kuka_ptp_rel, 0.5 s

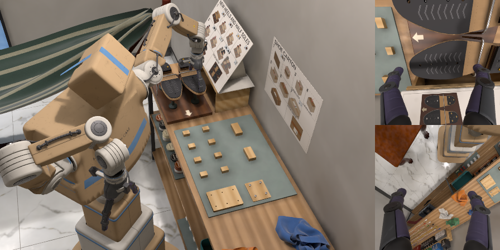R joints 160 30 -118 115 -78 58 76, 279 -238 500, 0 0 -100, 0 100 0, 126, tips 0 -74 146, 0 74 147. L joints 43 119 -100 84 -38 23 24, -6 721 179, -2 3 -100, -75 66 4, 126, tips 0 82 142, 0 -80 143. Torso joints 593. Base. Camera 818 -795 1619, -35 61 -72, 86 51 1

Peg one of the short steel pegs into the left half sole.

L: PTP_REL {A1 -1.36, A2 1.50, A3 2.56, A4 0.68, A5 -1.58, A6 0.90, A7 -0.37}
